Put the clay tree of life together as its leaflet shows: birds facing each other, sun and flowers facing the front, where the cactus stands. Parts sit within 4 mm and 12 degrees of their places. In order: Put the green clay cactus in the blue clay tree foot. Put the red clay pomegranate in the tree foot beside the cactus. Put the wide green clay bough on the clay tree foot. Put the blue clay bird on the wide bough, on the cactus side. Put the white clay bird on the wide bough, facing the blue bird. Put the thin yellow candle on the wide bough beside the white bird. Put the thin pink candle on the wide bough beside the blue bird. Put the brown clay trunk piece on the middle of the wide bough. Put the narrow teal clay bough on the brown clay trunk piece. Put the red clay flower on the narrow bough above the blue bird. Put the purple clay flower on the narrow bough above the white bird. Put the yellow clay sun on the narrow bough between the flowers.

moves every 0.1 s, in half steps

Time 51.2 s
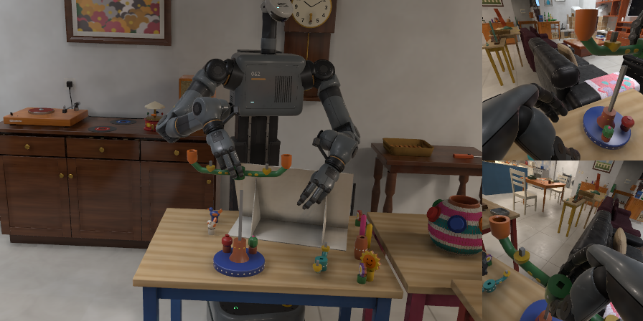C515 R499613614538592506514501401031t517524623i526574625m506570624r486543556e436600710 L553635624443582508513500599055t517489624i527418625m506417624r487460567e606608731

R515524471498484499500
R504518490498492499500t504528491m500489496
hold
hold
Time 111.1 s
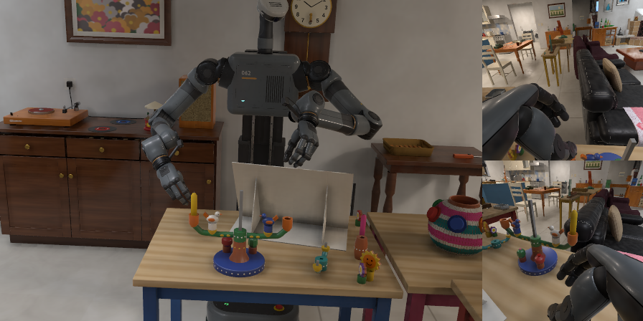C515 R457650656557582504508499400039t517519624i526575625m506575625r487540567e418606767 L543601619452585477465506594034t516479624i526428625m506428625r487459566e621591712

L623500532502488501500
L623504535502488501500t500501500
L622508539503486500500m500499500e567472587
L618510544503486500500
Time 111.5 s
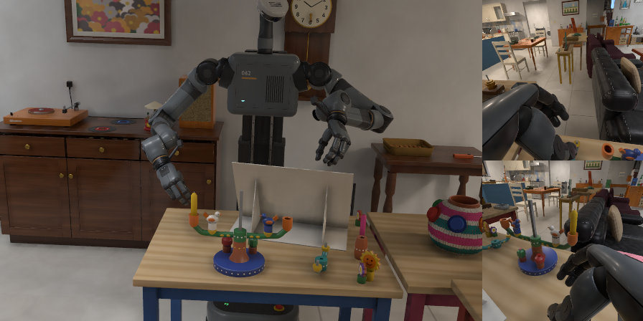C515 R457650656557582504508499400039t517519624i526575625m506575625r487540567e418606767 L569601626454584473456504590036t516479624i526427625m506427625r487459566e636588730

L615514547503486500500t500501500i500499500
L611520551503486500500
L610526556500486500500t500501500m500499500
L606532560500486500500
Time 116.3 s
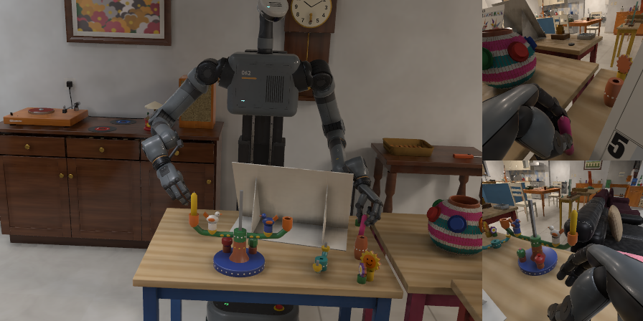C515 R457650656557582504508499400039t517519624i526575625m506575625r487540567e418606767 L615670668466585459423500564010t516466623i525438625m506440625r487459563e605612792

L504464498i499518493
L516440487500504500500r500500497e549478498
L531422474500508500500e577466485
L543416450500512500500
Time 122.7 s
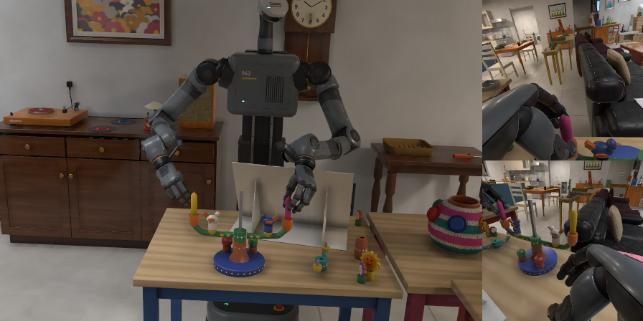C515 R457650656557582504508499400039t517519624i526575625m506575625r487540567e418606767 L540634608456586475466510593030t517476623i526430625m506430625r487460566e603609718

R503502508500528487500 L522476508
R499502507500538482500 L537456516
R492500501499544480500 L554444520t500502500i500498500m500498500e550480512
R494502500497542482500 L573450523502504501500
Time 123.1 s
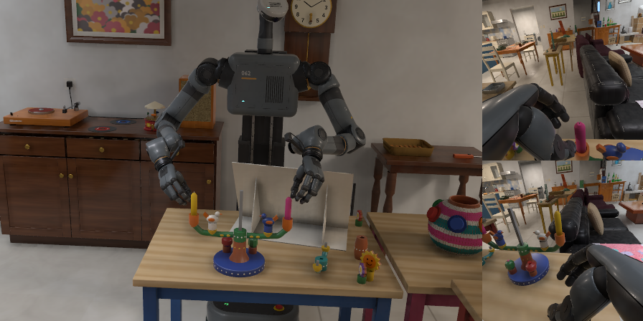C515 R457650656566574488482500402039t517519624i526575625m506575625r487540567e425611775 L547626611456586475466510593030t517476623i526430625m506430625r487460566e610607720

R502504504496534486500 L590466525503508503500i500498500m500497500
R505502504497520492500 L600492525503510505500t500504501i500496500m500496500
R502500501 L600512525503512505500t500502501i500498500m500498500
L598528524505512504500t500505500i500495500m500496500
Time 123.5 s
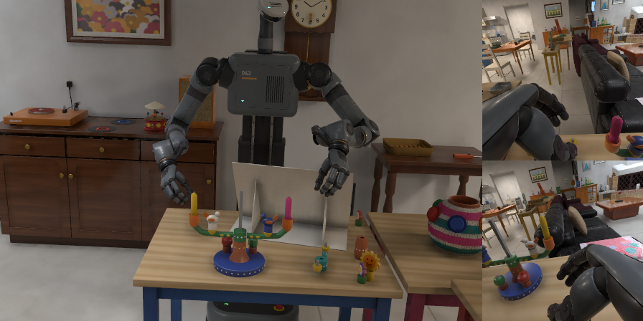C515 R457650656568569475466500406039t517519624i526575625m506575625r487540567e433615781 L567623616452585479472507596038t516480624i526426625m506426625r487460566e625602730

L598538521503510503500t500501500i500499500m500499500
L598546521503510503500t500506500i501495500m500495500
L595550521503510505500t500501500i500499500m500499500e545458536
L594552520503508505500t500506500i501494500m500494500
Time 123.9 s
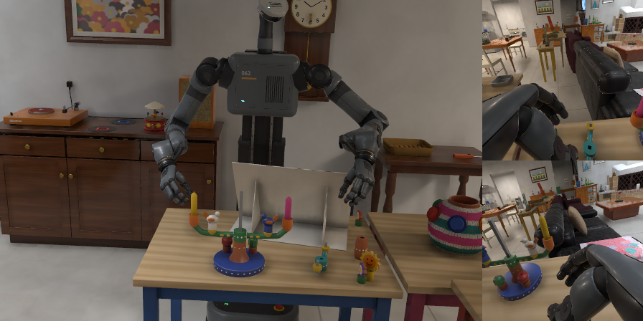C515 R457650656568569476466500406039t517519624i526575625m506575625r487540567e433615781 L588632621448584485479505598045t516484624i526423625m506422625r487460566e635594739

L591556520505508504500t500501500i500499500m500499500
L585562521505510504500t500506500i501494500m500494500
L579566518503510503500t501501500i500499500m500499500
L565570517503510503500t501507500i501494500m500494500
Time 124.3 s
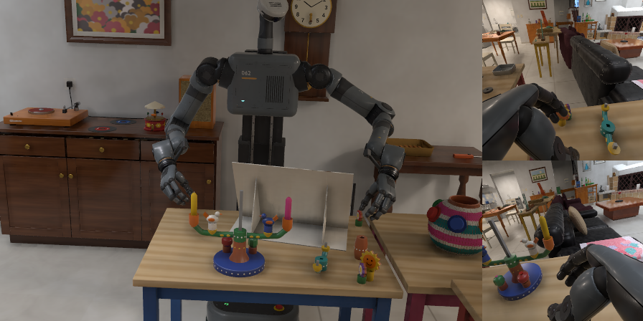C515 R457650656568569476466500406039t517519624i526575625m506575625r487540567e433615781 L606645625445583490486502599053t516488624i527418625m506418625r487460566e640588742

L549570513503508503500t500502500i500499500m500498500
L525558508503506503500t500506500i501494500m500494500
L505540504502504501500
L497520500
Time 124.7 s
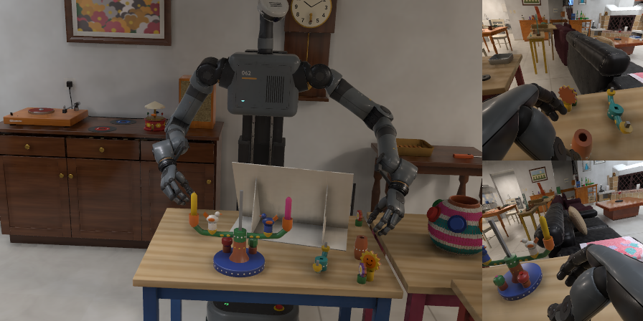C515 R457650656568569476466500406039t517519624i526575625m506575625r487540567e433615781 L613657627443582494490501600063t517493624i527413625m506413625r487460566e638591740

hold
hold
hold
L493514499
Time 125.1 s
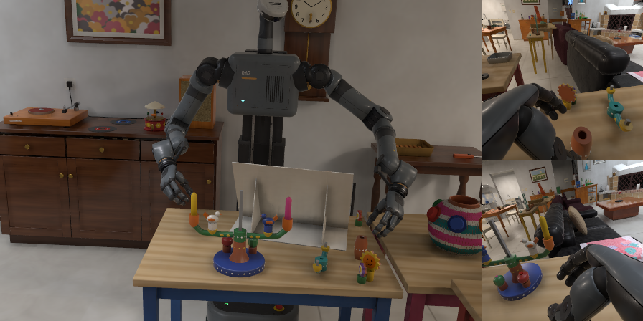C515 R457650656568569476466500406039t517519624i526575625m506575625r487540567e433615781 L613658627443582494491500600066t517494624i527412625m506412625r487460566e637591739

L486528498i500501500m500501500
L479540497t500498500m500502499
L476544495t500500499
L476544498t500497500i500503500m500502500
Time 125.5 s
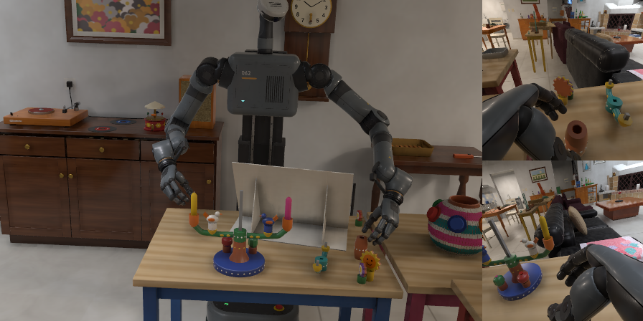C515 R457650656568569476466500406039t517519624i526575625m506575625r487540567e433615781 L609666627443582495491500600064t517493624i527413625m506414624r487460566e634596737

L480538499t500496500m500503500
L483534498t501484499i499509499m500509499r500500498
L486528498t500497500i500503500m500502500r500500501
L492518501t500491499i500505499m500505499r500500499
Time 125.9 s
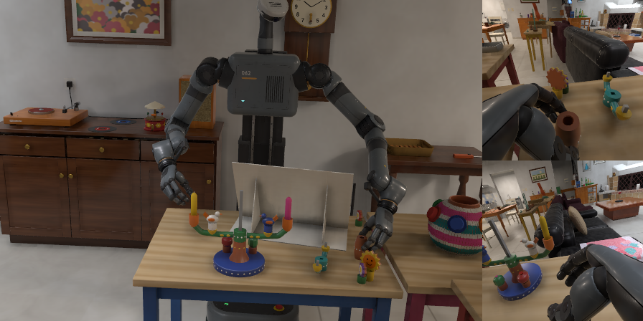C515 R457650656568569476466500406039t517519624i526575625m506575625r487540567e433615781 L605674626443582494491500600047t517483623i527420624m506420624r487460566e630599735

Lt499506500i500498500m500497501r500500501
L500500500
hold
Lt500497500i500503500m500503500
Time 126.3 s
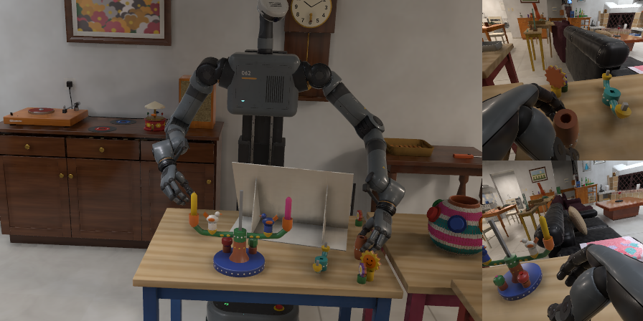C515 R457650656568569476466500406039t517519624i526575625m506575625r487540567e433615781 L604675626443582494491500600054t516488623i527418624m506418625r487460566e629600735

Lt500489500i499509500m500510500
Lt500487500i499512500m500512500
Lt500489500i499512500m500512500
Lt501494499i500503500m500503499r500500499
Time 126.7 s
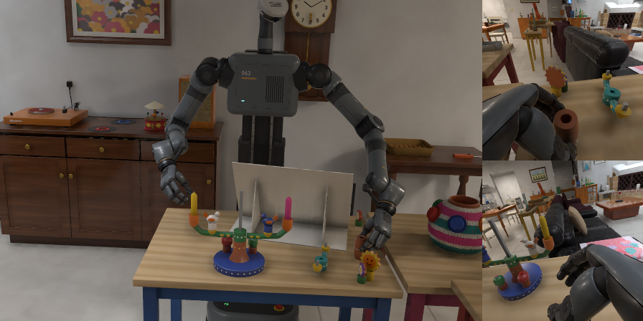C515 R457650656568569476466500406039t517519624i526575625m506575625r487540567e433615781 L604674626443582494490500600036t516480624i526427625m506427625r487460566e629600735

Lt502481495i499508498m500507497r500500497
Lt504468489i499513496m500512494
Lt504467489i499516496m500514495r500500497
Lt504467488i498519495m500517494r500500497
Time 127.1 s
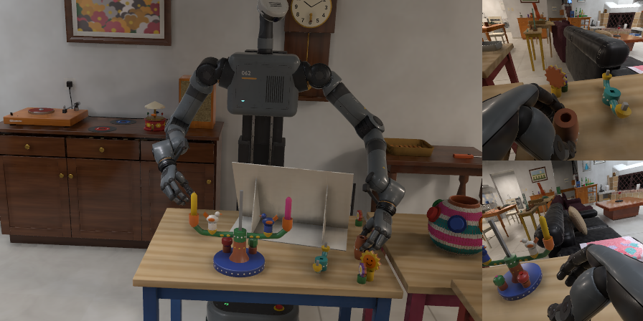C515 R457650656568569476466500406039t517519624i526575625m506575625r487540567e433615781 L604675626443582494491500600033t517477623i526426625m506428624r487460563e629600735

hold
Lr500500497
Lt503470490i499518496m500516495r500500497
Lt502478494i499514497m500512497
L500496500r500499497
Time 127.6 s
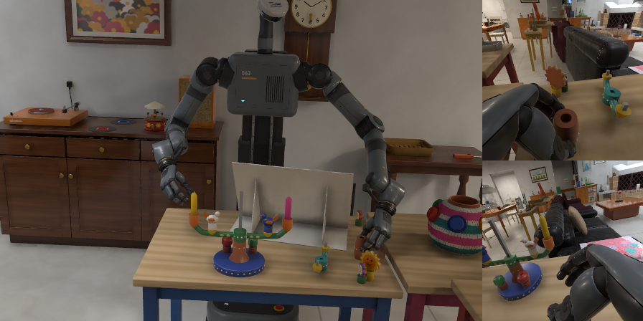C515 R457650656568569476466500406039t517519624i526575625m506575625r487540567e433615781 L604675626443582494490500600034t516477623i526427625m506428625r487459559e629600735

L500482500
L500462500500502500500t503477493m500512496
L496430499500504500500
L490404499500508500500t503475493i499514497m500513496r500499499
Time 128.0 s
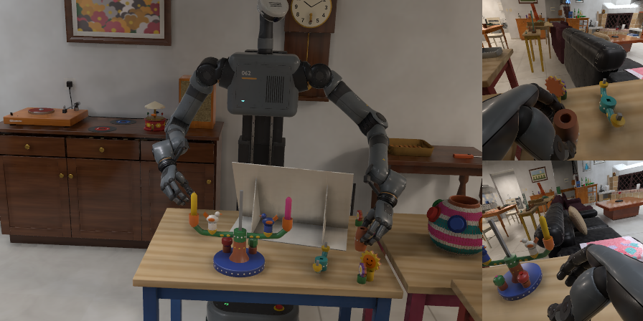C515 R457650656568569476466500406039t517519624i526575625m506575625r487540567e433615781 L604664626443582496493500600034t516477623i526427625m506428625r487459557e633597737

L474386496500512500500t503471491i499516496m500514495
L459382496500514500500t504468489i499518495m500516494
L439388495500514500500t504467488i499519495r500499500e523458488
L424396493502514501500
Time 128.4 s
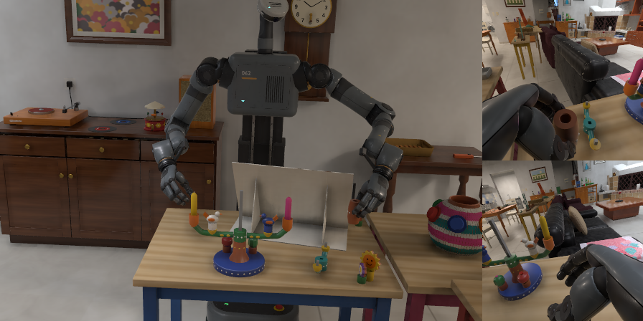C515 R457650656568569476466500406039t517519624i526575625m506575625r487540567e433615781 L593640625443582501502500600033t516477623i526427624m506428624r486457556e639588737

L410404491502514501500m500516494
L401412489500514500500
L396424489500516500500
L389432488500516503500
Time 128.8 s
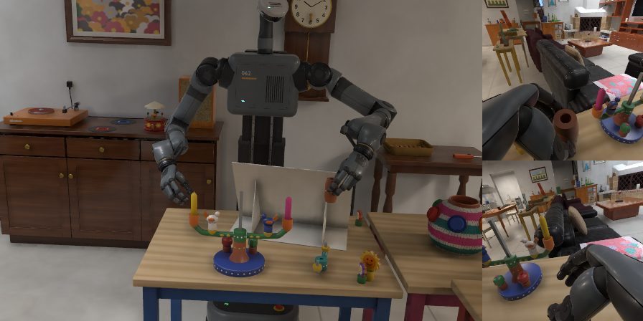C515 R457650656568569476466500406039t517519624i526575625m506575625r487540567e433615781 L572622624444582508514500599033t516477623i526427624m506428624r486457556e638584729

L386438486500514503500
L384446484499514502500
L380450483500514500500
L377456481500514500500
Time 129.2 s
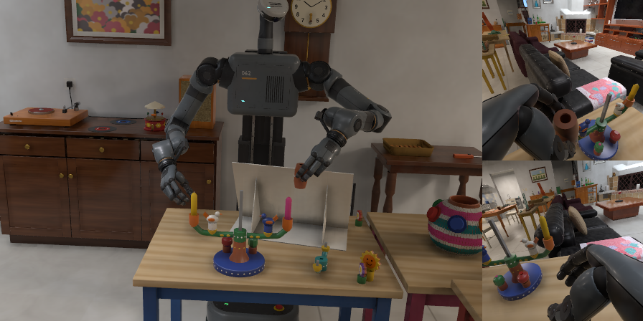C515 R457650656568569476466500406039t517519624i526575625m506575625r487540567e433615781 L547611621444582514524499597033t516477623i526427624m506428624r486457556e629586716

L378460479499514502500
L376466478499514502500
L378472473498514499500
L379478469498514499500
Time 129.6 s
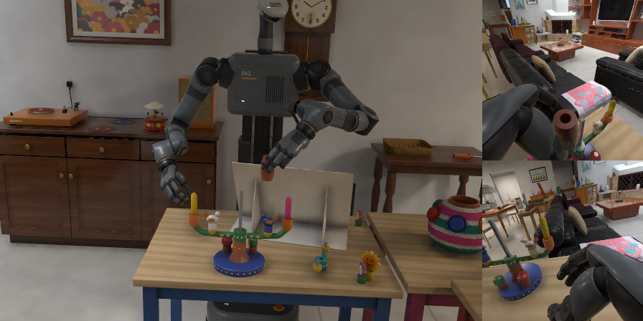C515 R457650656568569476466500406039t517519624i526575625m506575625r487540567e433615781 L520604615447582520535500594033t516477623i526427624m506428624r486457556e613585700

L391496464499512502500
L408514463499510502500t506467488
L445528471500508500500
L479530485e474496491
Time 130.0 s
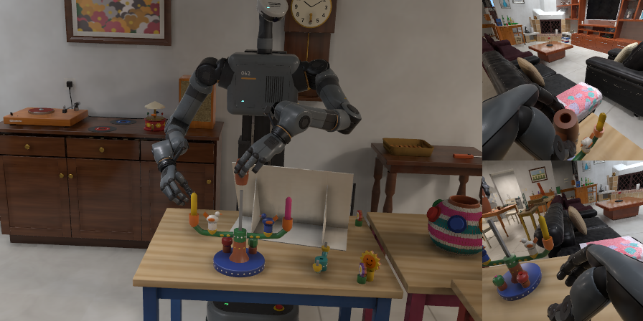C515 R457650656568569476466500406039t517519624i526575625m506575625r487540567e433615781 L503608609448582525542499591033t517477623i526427624m506428624r486457556e595582691

L500522494499502502500
hold
hold
hold
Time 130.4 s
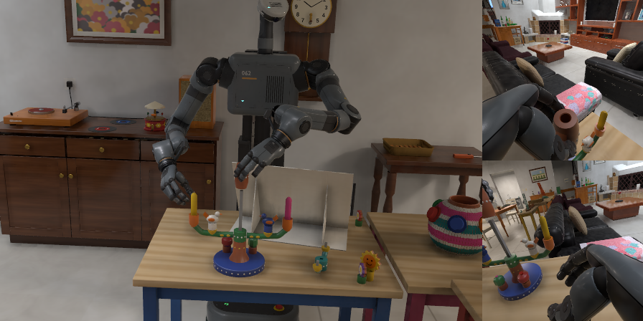C515 R457650656568569476466500406039t517519624i526575625m506575625r487540567e433615781 L504610609448582524542500591033t517477623i526427624m506428624r486457556e594582690

L500502500498498499500
L503504500
L503508500497500497500
L503508500
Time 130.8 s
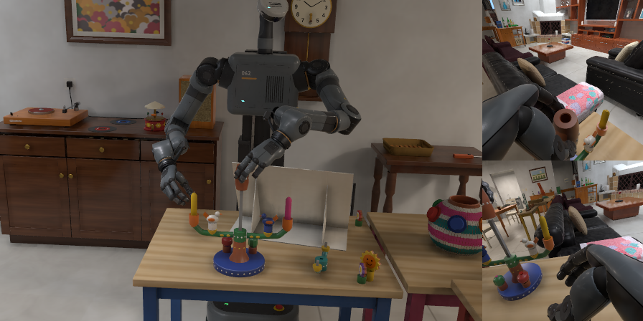C515 R457650656568569476466500406039t517519624i526575625m506575625r487540567e433615781 L504611608449583523542501591033t517477623i526427624m506428624r486457556e594583691

L500510500498500499500
L500510500
L500510500
L500508500
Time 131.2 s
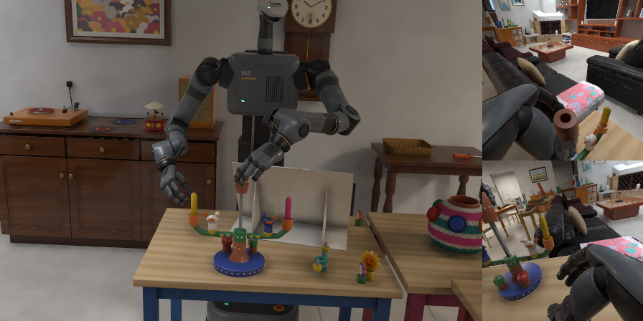C515 R457650656568569476466500406039t517519624i526575625m506575625r487540567e433615781 L504613608449583523542501591033t517477623i526427624m506428624r486457556e594584691

L502508501
L502508501
L500508500
hold
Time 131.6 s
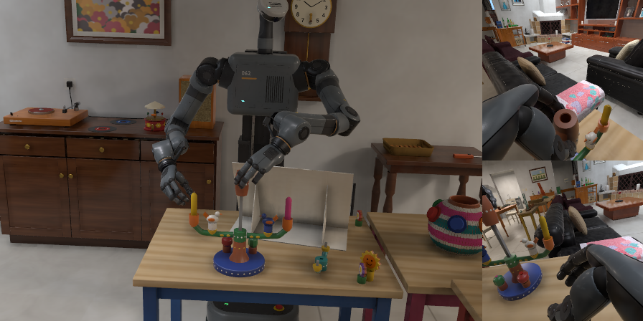C515 R457650656568569476466500406039t517519624i526575625m506575625r487540567e433615781 L504615608449583523542501591033t517477623i526427624m506428624r486457556e594584691

hold
hold
L499518502
L499538502
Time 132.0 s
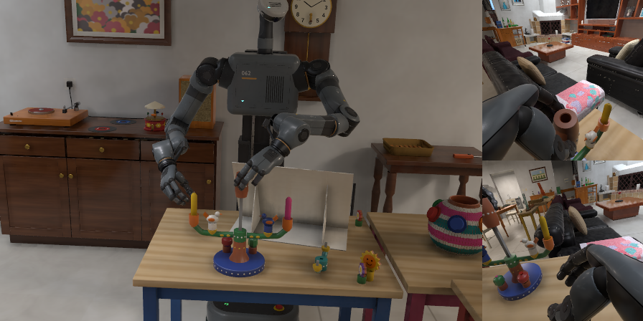C515 R457650656568569476466500406039t517519624i526575625m506575625r487540567e433615781 L504618608449583523542501591033t517477623i526427624m506428624r486457556e593585692

L500552500
L500554500
L502556501
L499554502
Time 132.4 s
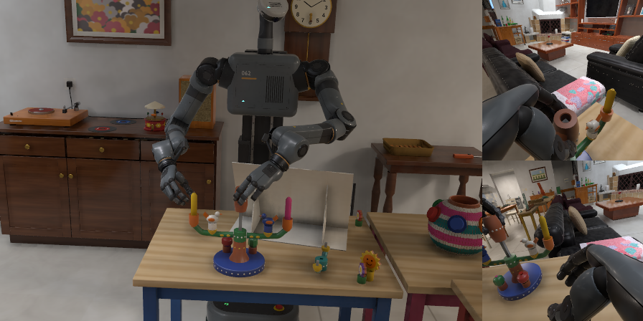C515 R457650656568569476466500406039t517519624i526575625m506575625r487540567e433615781 L504630608449583523542501591033t517477623i526427624m506428624r486457556e591589693

L500556500t503467488
L502554501
L502550501
L500542500
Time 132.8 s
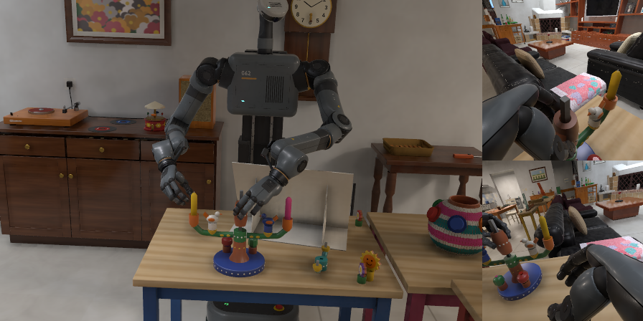C515 R457650656568569476466500406039t517519624i526575625m506575625r487540567e433615781 L504641608449583523542501591033t516477623i526427624m506428624r486457556e588592695

L499530502
L500520500
hold
hold
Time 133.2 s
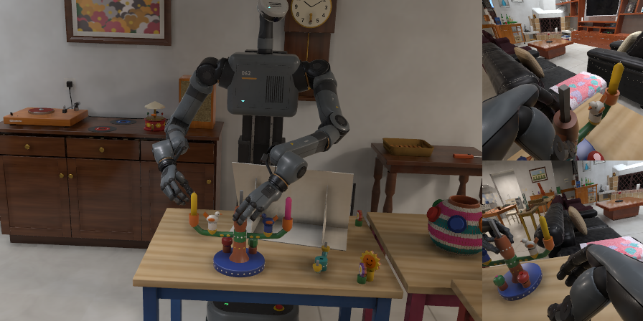C515 R457650656568569476466500406039t517519624i526575625m506575625r487540567e433615781 L504645608449583522542501591033t516477623i526427624m506428624r486457556e586593695

hold
L500502500t504474492i499514497m500512496
Lt501491498i500505499m500504499
Lt500501500i500499500m500499500
Li500499500m500499500
Lt500502500i500498500m500498500
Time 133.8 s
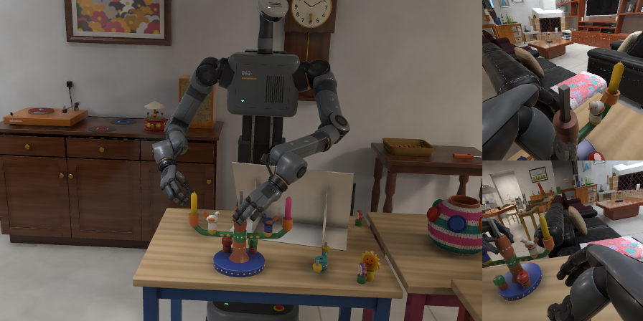C515 R457650656568569476466500406039t517519624i526575625m506575625r487540567e433615781 L504645608449583522541501591038t516480623i526425625m506426625r486457556e586593695

Lt500502500i500498500m500498500
Lt500506500i501495500m500494500r500501502
Lt500509500i501492500m500492500r500501505
Lt501507500i501494500m500494500r500501505
Li500498500m500498500r500501505
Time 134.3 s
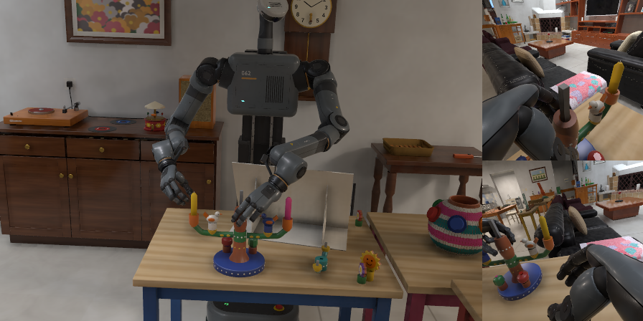C515 R457650656568569476466500406039t517519624i526575625m506575625r487540567e433615781 L504645608449583522541501591052t516487623i527418625m506419625r487458560e586593695

Lt501500500i500501500r500501505
Li500502500r500501504
Lr500501503
Lr500501502
hold
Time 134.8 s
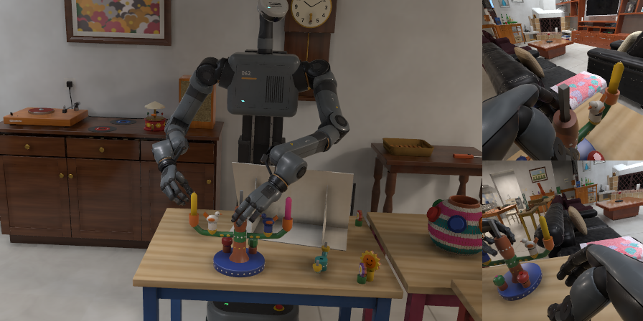C515 R457650656568569476466500406039t517519624i526575625m506575625r487540567e433615781 L504645608449583522541501591052t517487623i527419625m506419625r487460566e586593695

L502498501
L507488498
L512472495
L522448490
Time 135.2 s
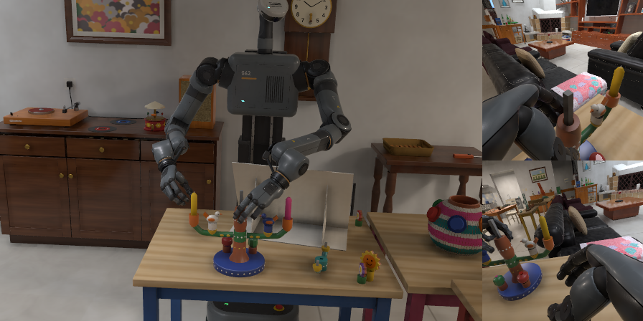C515 R457650656568569476466500406039t517519624i526575625m506575625r487540567e433615781 L505641608449583522541501591052t517487623i527419625m506419625r487460567e587592695

L534430485e536472489
L555418482500498500500
L575420483500494500500
L593432488500492500500
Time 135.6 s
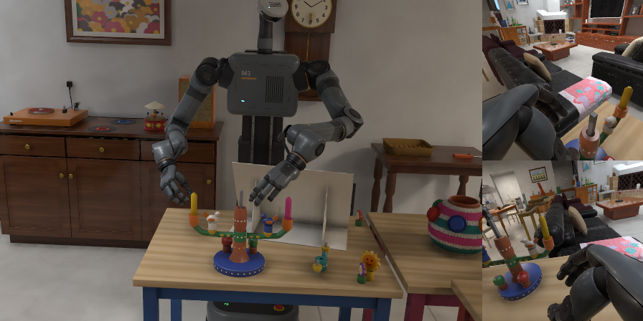C515 R457650656568569476466500406039t517519624i526575625m506575625r487540567e432615781 L519624604449583520539501592052t517487623i527419625m506419625r487460567e597587694

L602444493502492501500
L609452496502492501500
L605466501502490501500
L584516507502490501500
